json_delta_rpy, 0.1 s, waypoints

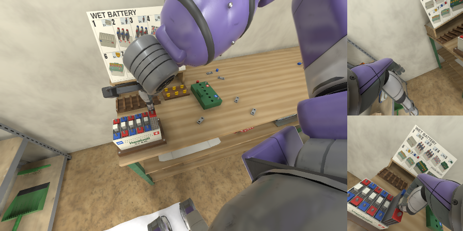R 406 -90 1064, 0 0 -100, 99 -17 0, 6, tips 15 32 124, 16 61 126, 6 45 62, -10 42 56. L 331 398 1095, 0 0 -100, -100 0 0, 96, tips 15 12 123, 21 -106 124, 4 -106 125, -13 -107 122. Base. Head -27 53. Camera 122 -34 1370, 53 -28 -80, -46 -89 0

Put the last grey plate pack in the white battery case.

{"right": {"position": {"x": -1.7, "y": 1.7, "z": -68.8}, "rotation": {"roll": 0.1, "pitch": -0.1, "yaw": -0.4}, "grip": 0.00, "thumb": {"thumb_x": 1.7, "thumb_y": 21.9, "thumb_z": -8.4}, "index": {"index_x": 3.6, "index_y": -21.4, "index_z": -8.9}, "middle": {"middle_x": -0.1, "middle_y": -0.5, "middle_z": 0.7}, "ring": {"ring_x": 0.0, "ring_y": 0.0, "ring_z": -0.1}}, "left": {"position": {"x": -0.2, "y": -0.3, "z": 0.5}, "rotation": {"roll": 0.0, "pitch": 0.1, "yaw": 0.0}}, "base": {"forward": -0.3, "left": 0.1, "turn_left": 0.0}, "head": {"pan": 0.7, "tilt": -0.8}}
